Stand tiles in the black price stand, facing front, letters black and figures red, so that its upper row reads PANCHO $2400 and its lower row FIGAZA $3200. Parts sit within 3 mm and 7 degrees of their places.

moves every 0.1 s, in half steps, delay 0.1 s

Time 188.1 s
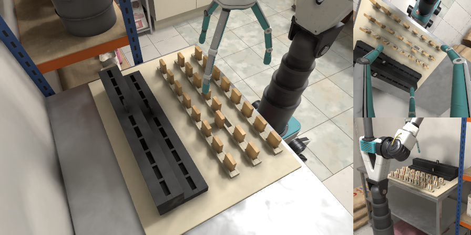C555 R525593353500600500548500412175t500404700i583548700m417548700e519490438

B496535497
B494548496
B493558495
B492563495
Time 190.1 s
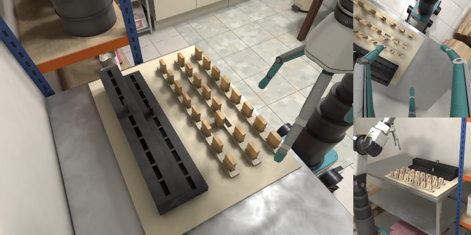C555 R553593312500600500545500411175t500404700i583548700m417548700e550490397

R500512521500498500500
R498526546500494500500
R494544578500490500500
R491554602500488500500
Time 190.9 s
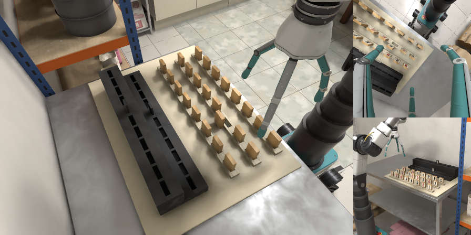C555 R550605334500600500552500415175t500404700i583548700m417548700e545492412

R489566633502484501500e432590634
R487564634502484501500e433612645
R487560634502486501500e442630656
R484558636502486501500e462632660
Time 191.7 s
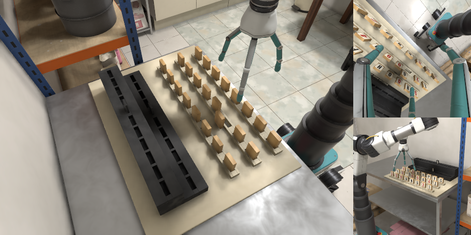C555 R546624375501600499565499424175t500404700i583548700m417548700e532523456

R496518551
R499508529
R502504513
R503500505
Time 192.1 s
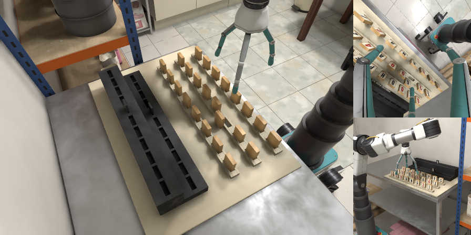C555 R545627384500600500566500425175t500404700i583548700m417548700e534532469

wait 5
R505496497
hold
R506496495
hold
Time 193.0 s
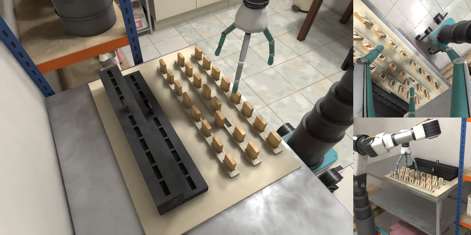C555 R545627384500600500566500425175t500404700i583548700m417548700e535533469

hold
hold
hold
R494498500499498502500t500504500i496498500m504498500
R485498500499496502500t500510500i491495500m509495500
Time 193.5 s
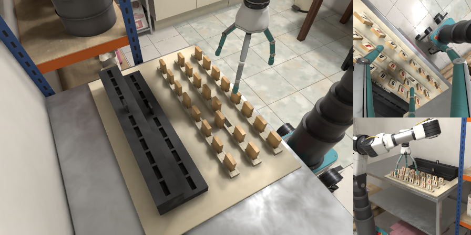C555 R545627384500600500566500425175t500404700i583548700m417548700e534532469

R473498500499494502500t500512500i490494500m510494500
R465498499499494502500t500511500i491495500m509494500
R456498499499492502500t500511500i491495500m509495500
R448498498499492502500t500511500i491495500m510495500
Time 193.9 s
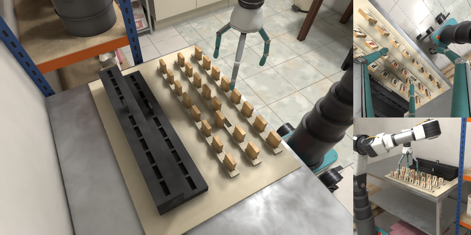C555 R541627384500600500568500426149t500419700i570541700m430540700e535533470

R442498498499492504500t500511500i491495500m510495500
R437498499499490504500t500511500i491494500m509494500
R435500498499490504500t500511500i490494500m509494500
R435500500499490504500t500511500i490494500m510494500e504504508
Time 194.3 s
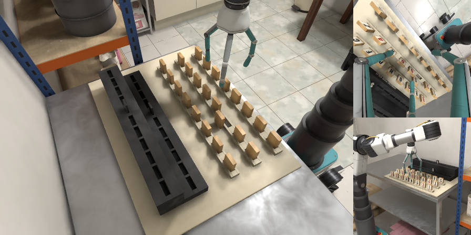C555 R532627384499600499571501430120t500435700i558533700m443533700e535535471

R435502500499490504500t500511500i490495500m510495500
R433502500499490504500t500511500i490495500m510495500
R434504498499490504500t500512500i490494500m510494500
R434504498499490504500t500512500i490494500m510494500
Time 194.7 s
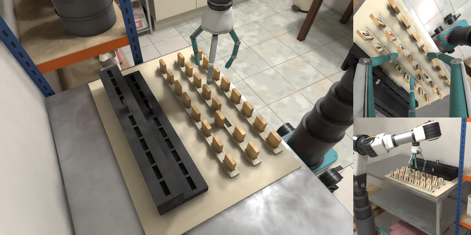C555 R521628384497600499575501434090t500450700i545526700m455526700e535535471

R434506498499490504500t500512500i490494500m510494500
R435506500499490504500t500512500i489494500m511494500
R435510500499490504500t500512500i489494500m511494500
R437514501499488504500t500512500i489494500m511494500
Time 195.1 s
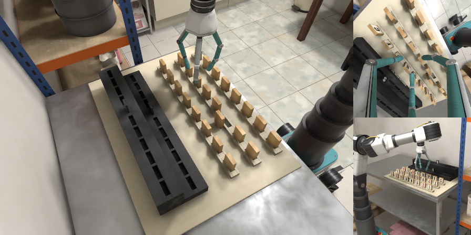C555 R511629384496600498578502438058t500466700i531518700m469518700e534537470

R437518499499488504500t500506500i491494500m505497500
R442522498499490504500t500504500i495497500m505497500
R446526498499492504500t500504499i496498499m505497499
R454530498501494504500t500510497i490494496m512493496
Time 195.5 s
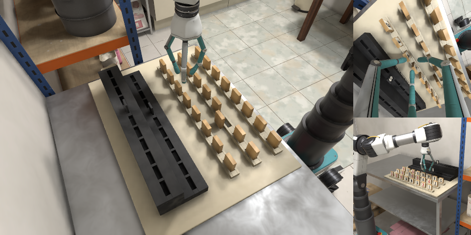C555 R501632384495600497582502442037t500476700i521512700m478513700e533538469

R466532500t500499500i499500500m501499500
R479532500t500496501e492528498
R490528499i505503502m495503502
R498522499
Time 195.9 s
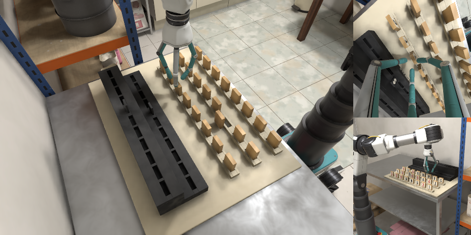C555 R495637384494600497583504444033t500477699i519511699m481511699e531541467

R500514500
hold
hold
hold
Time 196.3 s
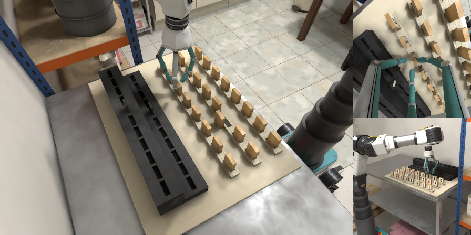C555 R494640384494600497583504444034t500476699i520512699m480512699e530543466

hold
R504510499t500505500i496497500m504497500
R504522501500502500500
R504528501t500505500i496497500m504497500
R502522501t500505500i496498500m504498500
R501512498t500505500i496498500m504498500
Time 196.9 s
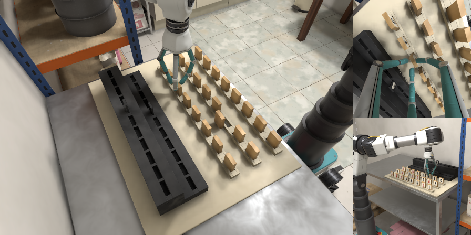C555 R495642385494600497583504444024t500482699i516509699m484509699e530544466

Rt500505500i496498500m505498500
R501500498t500505500i499500500m504498500
R501500498t500505500m505498500
R501498498t500505500m505498500
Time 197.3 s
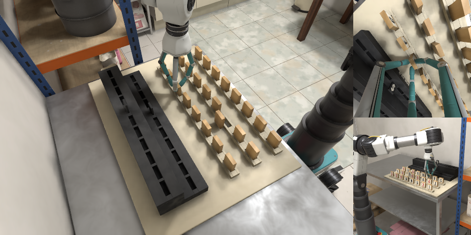C555 R494644385494600497582504443015t500487700i514508700m489506700e530545466

R501498498t500506500m505497500
R501498498t500506500m500500499
Rt500503499m502499499
R503494499t500505497i491494497m508496497
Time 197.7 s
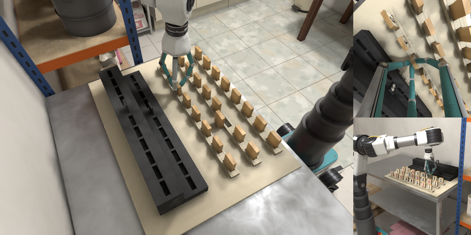C555 R494644384494600497582504443010t500493700i516510700m493504700e530545466

R503488499t500510496i484490494m514492495
R503468497t500513494i480488492m517491492
R502444494
R501414477
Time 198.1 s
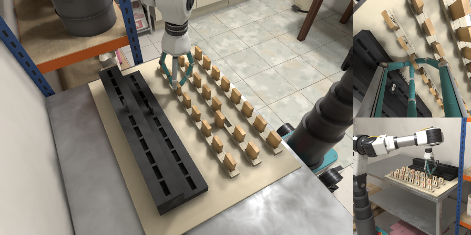C555 R494643384494600497582504444006t500495699i515509700m495502699e530545466

R499396456e497460478
R498398426m515492493e484452445
R497414396
R496438375
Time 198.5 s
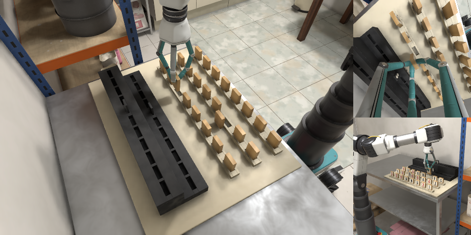C555 R493630379494600497582504444005t500495698i515509700m496502698e529539463

R494458362
R493472355
R494478353
R495482351498498499500
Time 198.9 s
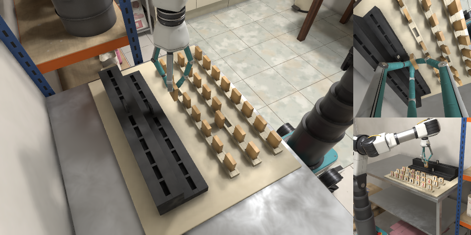C555 R492622360494600498582504444005t500495698i515509700m496502698e524534445

R495482351e485500361
R495482351e494498360
R495482351e501504358
R495482351
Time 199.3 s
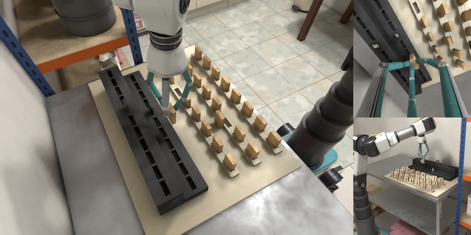C555 R490620338495600498583503444005t500495698i515509700m496502698e521533423

R495484351
R492484353
R493486355
R496496367
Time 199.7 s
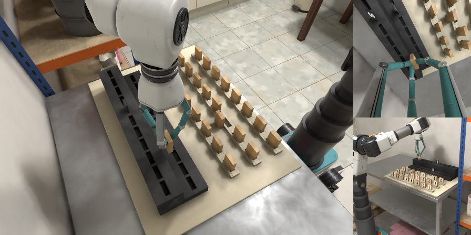C555 R488617315495600497583503444005t500495698i515509700m496502698e522535401

R498506386499500502500
R500522420
R500530454
R500526479
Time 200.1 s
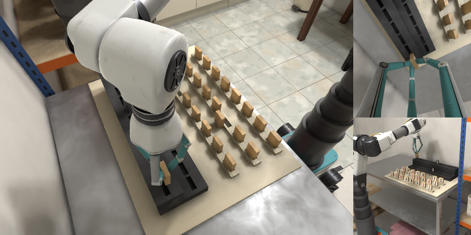C555 R487618296495600497583503444005t500495698i515509700m496502698e528541380

hold
hold
hold
hold
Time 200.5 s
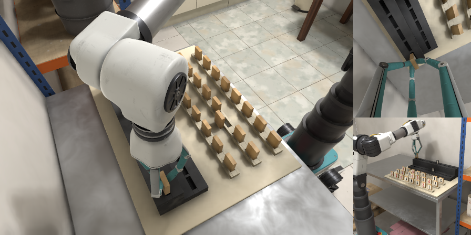C555 R487621294494600497583503444005t500495698i515509700m496502698e529543377

hold
R504500501
R504504501498498499500
R504508501
R503512499
R503512499
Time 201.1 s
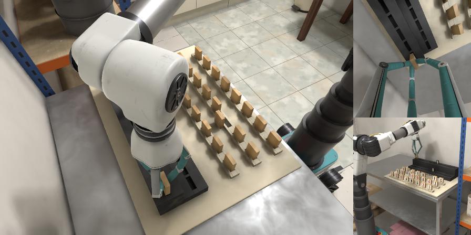C555 R487622294495600496583503445005t500495698i515509700m496502698e528544378

R504514499
R504514499
R504514501
R502514501
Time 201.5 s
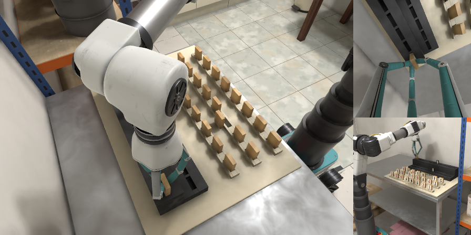C555 R487625294495600496583502445005t500495698i515509700m496502698e528545378

hold
hold
R504500499
hold
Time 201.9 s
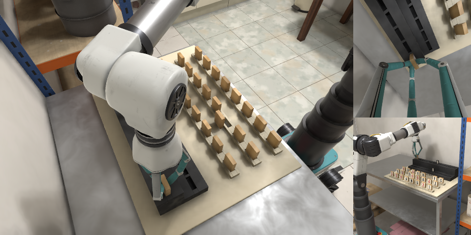C555 R487626294495600496583502445005t500495698i515509700m496502698e528546378

hold
hold
R503500499t500507498i489494497m509495497
R501500498t500501500i499499500m501500500
Rt500499500i501500500m499500500
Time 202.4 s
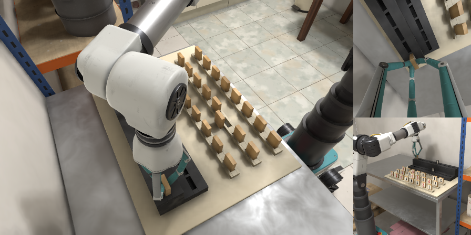C555 R487626294495600496583502445006t500495698i515509700m496502698e528546378

Rt500499500i501501500m499501500
R503498499t500498499i501501499m499501499
R504492499t500498499i501501499m498501499
R504470501t500490500i506503499m491506500
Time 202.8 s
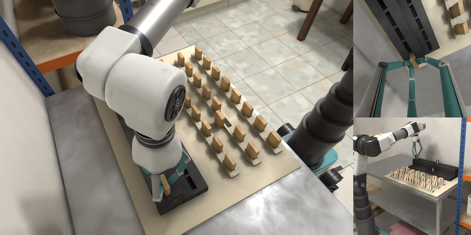C555 R486627294495600496584502445011t500492699i517510700m494503699e528546377

R508448507t500486501i508505500m487508501
R521432528i505503500
R538434552t500494501i501500500
R558454581i498498500
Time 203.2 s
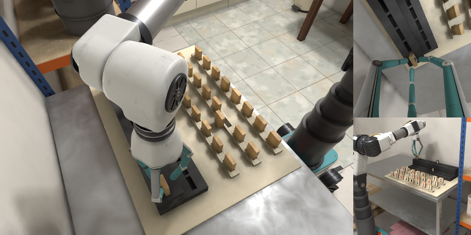C555 R487621294495600496583502445034t500479699i524514699m482510699e528543379

R572480603i496498500m499501500e469446624
R583504616e470460633
R587520622i498499500e477468631
R589528623503500499500e482484624
